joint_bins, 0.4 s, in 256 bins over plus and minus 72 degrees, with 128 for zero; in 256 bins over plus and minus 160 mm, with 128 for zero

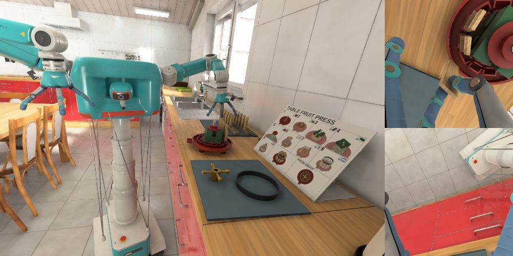R joints 105 74 -88 122 111 -82 -30, 372 -240 245, 1 0 -100, -13 99 0, 126, tips 0 -95 108, 95 0 109, 0 95 109, -93 0 110. L joints 56 112 -64 124 -85 72 -13, 325 499 168, 9 11 -99, 74 -67 -1, 2, tips 0 8 122, 76 0 121, 0 -7 123, -83 0 119. Torso joints 532. Base. Camera 1104 -154 416, -81 48 -32, 49 87 8

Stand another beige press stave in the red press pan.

128 128 128 128 128 128 128 255 128 128 128 128 128 128 128 128 128 128 128 128 127 120 129 129 124 127 112 0 128 128 128 128 128 128 128 128 128 128 128 128 128 128 128 128
